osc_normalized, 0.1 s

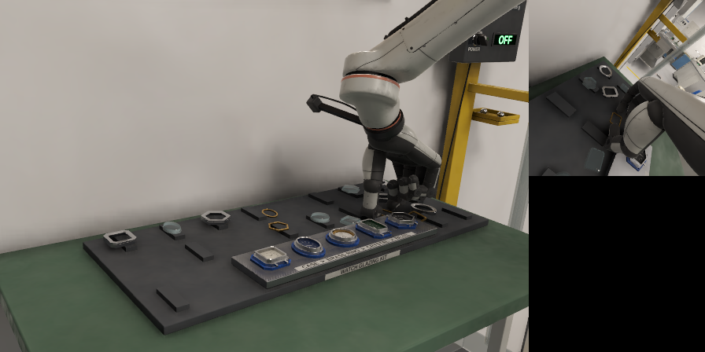R 603 267 10, 0 0 -100, 51 -86 0, 16, tips 24 40 155, 24 93 156, 9 61 106, -14 57 94, -31 55 85. Base. Camera -233 758 370, 91 -28 -30, -28 -96 5

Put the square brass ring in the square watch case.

[0.000, 0.000, 0.000, 0.000, 0.000, 0.000, 0.88, 0.000, 0.000, 0.000, 0.000, 0.000, 0.000, 0.000, 0.000, 0.000, 0.000, 0.000, 0.000, 0.000, 0.000, 0.000, 0.000, 0.000, 0.000]
